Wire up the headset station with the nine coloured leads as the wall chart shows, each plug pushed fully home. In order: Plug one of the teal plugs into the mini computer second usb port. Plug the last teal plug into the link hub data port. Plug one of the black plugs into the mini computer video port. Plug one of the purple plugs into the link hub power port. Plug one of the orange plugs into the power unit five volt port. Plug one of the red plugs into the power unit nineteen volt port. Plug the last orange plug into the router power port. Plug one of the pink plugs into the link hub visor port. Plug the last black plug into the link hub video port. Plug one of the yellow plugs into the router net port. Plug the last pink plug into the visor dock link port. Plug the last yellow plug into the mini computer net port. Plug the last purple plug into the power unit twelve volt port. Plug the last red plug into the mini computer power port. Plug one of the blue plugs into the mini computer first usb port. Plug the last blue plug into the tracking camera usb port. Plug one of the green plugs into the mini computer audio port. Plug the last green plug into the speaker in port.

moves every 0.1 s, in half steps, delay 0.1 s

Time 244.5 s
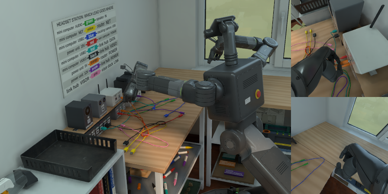C523 R589662769460591508520500598006t517532607i518562608m507543574r490540566l479539560e677639758 L458703727473589537533473590000t516463606i519448607m506455563r490457556l478458551e491646657

L492498501
L492496501t504482489i504516489
L494492502500498500500t505479487i504518487
L498484502t506477485i505521484
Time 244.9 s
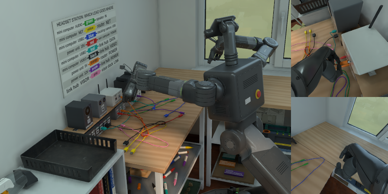C523 R589662769460591508520500598006t517532607i518562608m507543574r490540566l479539560e677639758 L457703728473589537533473590000t515462606i519448607m506455563r490457556l478458551e492646658

L500480500502496500500t507475482i506523481
L500478500t507473479i506525477
L500478498t508475482i506523480
L500480500500498500500t508479486i505520484m500500499
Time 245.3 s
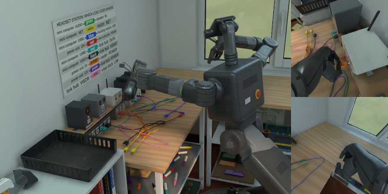C523 R589662769460591508520500598006t517532607i518562608m507543574r490540566l479539560e677639758 L456699728472589537531472591000t513461605i519448608m506455563r490457556l478458551e492644658

L500486498t507483489i504517487m500500498r500499499l500499499
Lt507486492i503514490m500500499
Lt506489494i502512492r499500500l500500501
Lt506492496i502509495m500500502r500501502
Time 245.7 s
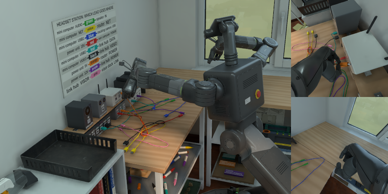C523 R589662769460591508520500598006t517532607i518562608m507543574r490540566l479539560e677639758 L456697729472589536531473591000t512461606i519448608m506455561r490456555l478457550e493644659

Lt506495498i501506497m500501504r500502503l501502503
Lt506496498i501505497m500501505r500502504l501502503
Lt505495498m500501505r500501504l501502503
Lm500501504r500501503l501501503
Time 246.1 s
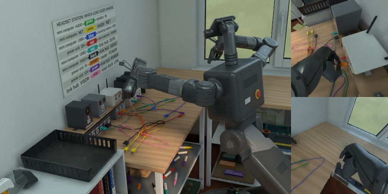C523 R589662769460591508520500598006t517532607i518562608m507543574r490540566l479539560e677639758 L457697729472589536531473591000t514462606i520448609m506456566r490458559l478460553e493644659

hold
L502496496m500500502r500500501
L506498494r500500501l500500501
L511498493
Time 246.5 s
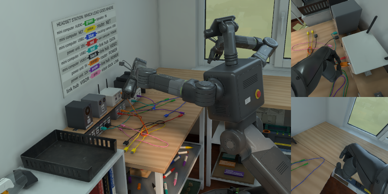C523 R589662769460591508520500598006t517532607i518562608m507543574r490540566l479539560e677639758 L457697728471589536531473591000t514462606i520448609m506457569r490459561l479460555e493644658

L513498493
L513498493
hold
hold
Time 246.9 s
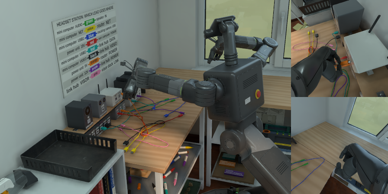C523 R589662769460591508520500598006t517532607i518562608m507543574r490540566l479539560e677639758 L459697728471589536531473591000t515463607i520448609m506456570r490459562l478460556e491644657

hold
Lt503493497i500506496m500500499
Lt504492496i501507495r500500499l500500499
L500502498500498498500
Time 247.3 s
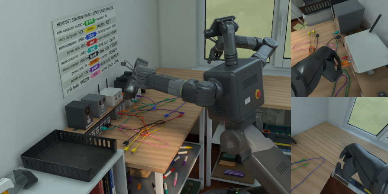C523 R589662769460591508520500598006t517532607i518562608m507543574r490540566l479539560e677639758 L459697727472589536531473591000t515463607i519448609m506456569r490459562l478460556e492644657

L500508498t504491496i502508495m500500499
L500512498500498498500t503490495i500509494r500500499l501499499
L500514496500498500500
L500512496500496500500t503489494m500500498r500499498
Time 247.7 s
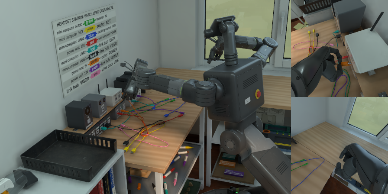C523 R589662769460591508520500598006t517532607i518562608m507543574r490540566l479539560e677639758 L459699728472589536529472592000t516462607i524449608m506456568r490459561l478460555e492645658

L500512496i500510493l500500499
L500508498
Lt504488493i502512492m500500499r500500499l500500499
hold
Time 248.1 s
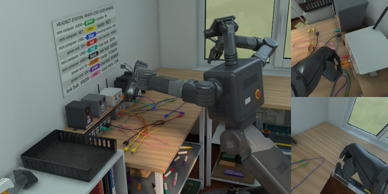C523 R589662769460591508520500598006t517532607i518562608m507543574r490540566l479539560e677639758 L459702727472589535528473592000t515462607i520448609m506456566r490458559l478460554e492646658

Lt504487492i502513491m500499498r500500499l500499499
Lt504487493i502512492l500499499
Lt504491495i502509494
Lt503494497i501506496m500500501l501500501
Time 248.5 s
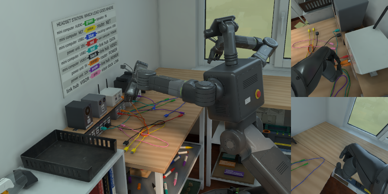C523 R589662769460591508520500598006t517532607i518562608m507543574r490540566l479539560e677639758 L459702727472589535528473592000t515462607i519448609m506455565r490458558l478459553e492646658

Lt503495498i501505497m500501503r500500502l501501502
hold
Lt503494497i501506496m500501503r500501503l500501502
hold
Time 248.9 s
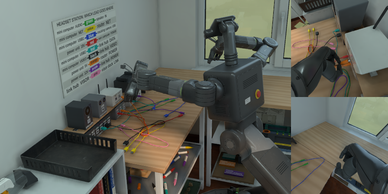C523 R589662769460591508520500598006t517532607i518562608m507543574r490540566l479539560e677639758 L459702727472589535528473592000t515463607i520448609m506456567r490458560l479460554e492646658

Lt503493496i501507495m500500501r500500501
hold
L500498496500502496500t503491496i502508495m500499500r500500499l500500499
L502498494499504492500
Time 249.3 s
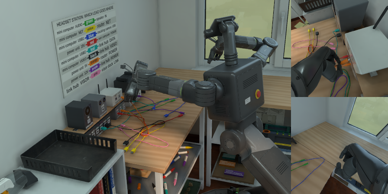C523 R589662769460591508520500598006t517532607i518562608m507543574r490540566l479539560e677639758 L459702727472589535528473592000t516463607i519448609m507457568r490459561l478460555e492646658

L500498494497508488500t502490495i501509494m500500499
L500498494497510488500
L500498496497508490500t503489493i499510493m500500498r499499499l501499499
L498498498
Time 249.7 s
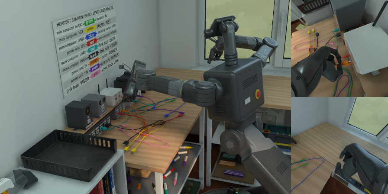C523 R589662769460591508520500598006t517532607i518562608m507543574r490540566l479539560e677639758 L459702727481592535531472591000t516462607i522448609m507456568r490459560l478460554e492646657

Lt503488493i500512492r500499498
hold
Lt503487492i503513491m500500499l500500499
hold
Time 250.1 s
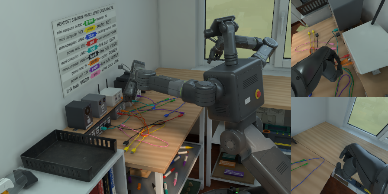C523 R589662769460591508520500598006t517532607i518562608m507543574r490540566l479539560e677639758 L459702727482592534531472591000t516462607i520448609m507456566r490458559l479459553e492646658

Lt503486491i502514490m500499498r499500498l500500499
hold
Lt503484491i503515490m500499498r500499498l500499499
hold
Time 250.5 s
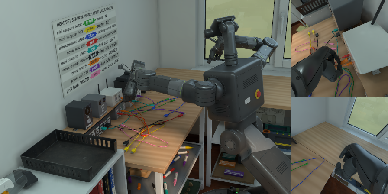C523 R589662769460591508520500598006t517532607i518562608m507543574r490540566l479539560e677639758 L459702727482592534531472591000t516462607i520448609m507455564r490458557l478459552e492646658

hold
hold
L498496500
L498494502
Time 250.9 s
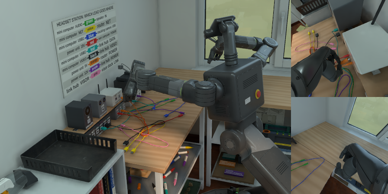C523 R589662769460591508520500598006t517532607i518562608m507543574r490540566l479539560e677639758 L459702727482592534531472591000t516462607i519448609m507455563r490457556l478458552e492646658

L498494504
L498496504
L498496502
L496498500
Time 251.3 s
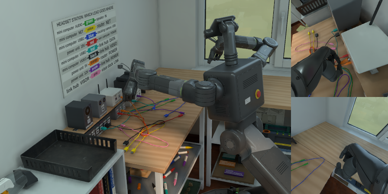C523 R589662769460591508520500598006t517532607i518562608m507543574r490540566l479539560e677639758 L459701728482592534531472591000t516462607i519448609m507455563r490457556l478458552e493646659

L494498500
L494498502
L492496501t504483489i503517487m500500499l500500499
L490494501t505480486i505519484
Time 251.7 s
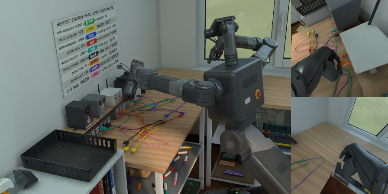C523 R589662769460591508520500598006t517532607i518562608m507543574r490540566l479539560e677639758 L458702729482592534531472591000t515461607i519448609m507455563r490457556l478458551e494646660

L490490497502500502500t505477483i505522481
L490484495502502504500t506477483
L490480493502504504500i506523480m500500501
L488478493502504504500t506476482l501500501
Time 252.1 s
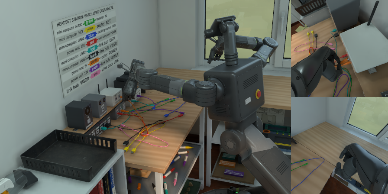C523 R589662769460591508520500598006t517532607i518562608m507543574r490540566l479539560e677639758 L458701729482592535533472590000t515461607i519448609m507455562r490457556l478458551e493645660

L488476493502504504500i506524479r499500501
L488476495504504504500t507475481m500501501
L490480497t507475480i506524478
Lt508474479i507525476
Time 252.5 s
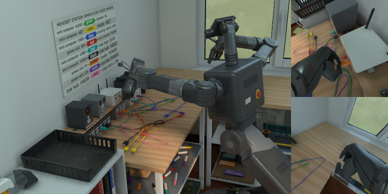C523 R589662769460591508520500598006t517532607i518562608m507543574r490540566l479539560e677638758 L457698728481591536536472589000t514461607i519447610m507456564r489457557l478458552e492644657

hold
Lt508473478i507526475
hold
Lt508472477i507527474m500499500r500500499
